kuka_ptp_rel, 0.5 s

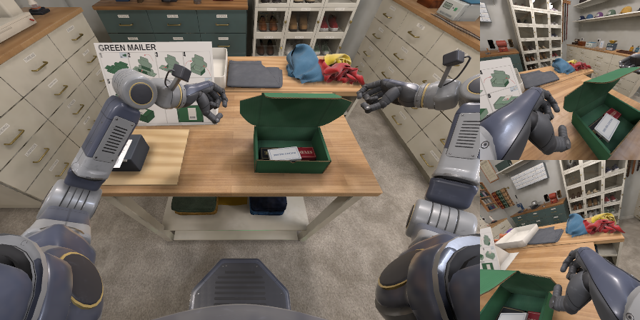R joints 55 60 -28 66 80 -87 13, 578 -364 191, 7 78 -62, 99 -11 -3, 16, tips 17 24 106, 18 66 107, 6 44 73, -10 41 65, -22 39 59. L joints 40 60 -55 100 69 -68 38, 532 45 192, -5 -63 -78, -96 25 -14, 16, tips 17 -23 107, 17 -66 108, 6 -43 74, -10 -40 66, -21 -39 59. Torso joints 510. Base. Head 0 54. Camera 107 -1 542, 58 0 -81, 0 -100 0

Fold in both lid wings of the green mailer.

R: PTP_REL {A1 -0.07, A2 -1.52, A3 -0.30, A4 1.84, A5 -0.61, A6 0.53, A7 0.63}
R: GRIP(5.1)
R: SET_thumb({thumb_x 1.8, thumb_y 12.7, thumb_z -3.0})
R: SET_index({index_x 2.1, index_y -8.5, index_z -3.9})
R: SET_middle({middle_x 0.0, middle_y -0.2, middle_z -3.5})
R: SET_ring({ring_x 0.0, ring_y -0.1, ring_z -3.3})
R: SET_little({little_x 0.2, little_y 0.0, little_z -1.8})
L: PTP_REL {A1 -3.88, A2 -2.29, A3 1.49, A4 -1.34, A5 -8.67, A6 2.12, A7 18.89}
L: GRIP(6.3)
L: SET_thumb({thumb_x 0.9, thumb_y -1.9, thumb_z -1.5})
L: SET_index({index_x 0.3, index_y 2.1, index_z -1.2})
L: SET_middle({middle_x 0.1, middle_y 0.4, middle_z -1.7})
L: SET_ring({ring_x 0.8, ring_y 0.1, ring_z -0.8})
L: SET_little({little_x -0.4, little_y -1.0, little_z 0.0})
